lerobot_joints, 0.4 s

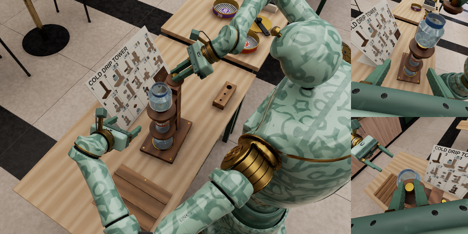R joints 118 21 -96 124 73 -61 -93, 427 93 441, 50 64 -58, 79 -62 0, 20. L joints 34 73 -19 105 -81 82 -80, 458 304 354, 23 -79 -57, -96 -29 0, 80. Torso joints 333. Base. Camera 16 566 1144, 36 -41 -84, -75 -66 0
{"right_j1.pos": 118.3, "right_j2.pos": 20.9, "right_j3.pos": -95.6, "right_j4.pos": 124.0, "right_j5.pos": 72.8, "right_j6.pos": -60.6, "right_j7.pos": -92.5, "right_grip.pos": 18, "left_j1.pos": 34.2, "left_j2.pos": 73.4, "left_j3.pos": -19.0, "left_j4.pos": 104.9, "left_j5.pos": -80.6, "left_j6.pos": 81.6, "left_j7.pos": -80.2, "left_grip.pos": 73, "t1.pos": 333.3, "forward.pos": 0.0, "left.pos": 0.0, "turn_left.pos": 0.0}

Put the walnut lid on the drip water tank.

{"right_j1.pos": 118.2, "right_j2.pos": 18.6, "right_j3.pos": -95.3, "right_j4.pos": 122.2, "right_j5.pos": 72.3, "right_j6.pos": -60.7, "right_j7.pos": -91.9, "right_grip.pos": 7, "left_j1.pos": 34.1, "left_j2.pos": 73.4, "left_j3.pos": -18.9, "left_j4.pos": 104.9, "left_j5.pos": -80.5, "left_j6.pos": 81.6, "left_j7.pos": -80.3, "left_grip.pos": 73, "t1.pos": 333.3, "forward.pos": 0.0, "left.pos": -0.1, "turn_left.pos": 0.0}
